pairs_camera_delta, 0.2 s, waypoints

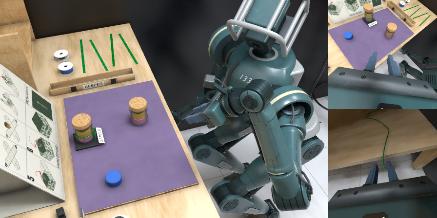R -82 177 1991, -74 62 26, -29 -65 70, 24. L 83 17 968, -61 23 76, 54 -58 61, 30. Base. Camera 1714, -3 -73 -68

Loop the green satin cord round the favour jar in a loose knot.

R: position x=-8 y=+6 z=+3 rotation rx=-0.2 ry=+0.1 rz=-0.1 | L: position x=+0 y=+0 z=+0 | base forward=+0 left=+0 turn_left=+0.0
